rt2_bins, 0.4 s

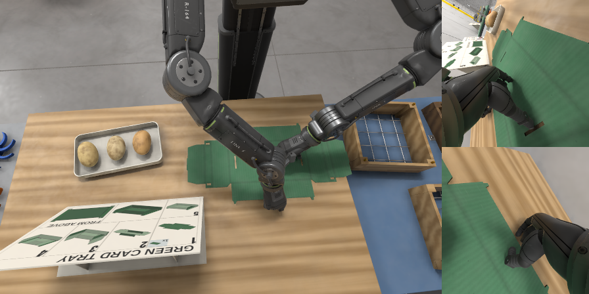R 578 -25 1, -19 -6 -98, 93 30 -20, 15, tips 13 19 90, 14 58 91, 5 36 62, -8 34 56, -18 33 50. L 459 46 11, 31 2 -95, 3 100 3, 60, tips 12 10 103, 12 -89 104, 5 -36 63, -8 -34 56, -18 -33 50. Base. Camera 685 -216 745, -37 6 -93, 12 99 2

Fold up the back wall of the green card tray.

0 118 128 128 127 129 128 207 128 128 128 128 128 128 128 128 128 128 128 128 128 128 128 131 127 128 128 128 128 78 129 128 128 129 128 128 128 128 128 128 128 128 128 128 128 128 128 128
